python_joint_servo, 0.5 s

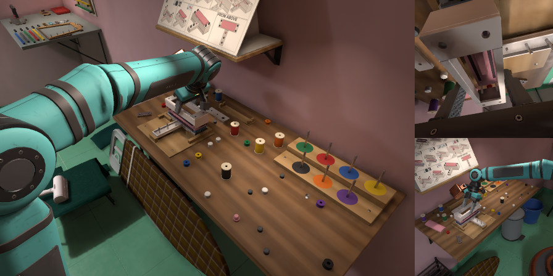R joints -19 6 98 30 67 -78, 684 324 82, 2 50 -87, -100 4 0, 57. Camera 214 -334 588, 51 59 -63, 74 -67 -3
arm.servo_j([-0.332, 0.107, 1.705, 0.525, 1.177, -1.369])
arm.gripper.move(0.057)

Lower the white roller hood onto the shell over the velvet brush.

arm.servo_j([-0.328, 0.108, 1.726, 0.542, 1.156, -1.380])
arm.gripper.move(0.047)
